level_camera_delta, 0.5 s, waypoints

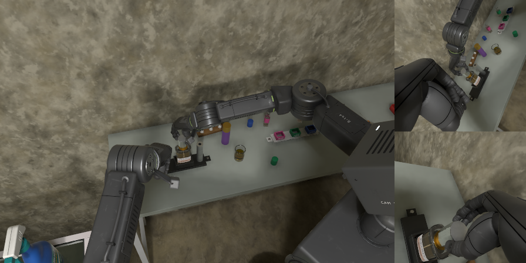R -54 861 665, 0 100 -1, -79 0 61, 26, tips 13 19 104, 20 57 105, 5 59 105, -9 36 47, -18 35 43. L -80 647 399, 0 100 0, -27 0 -96, 0, tips 17 -37 67, 14 -40 105, 5 -37 63, -8 -34 56, -18 -33 50. Base. Camera 1902, 0 78 63, 100 0 0

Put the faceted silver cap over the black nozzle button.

R501509501501500500486t501520494i499490497m500490497r501499501l501499501 L500500501500502500500t500500500i500500501m500500501r500500500l501500500
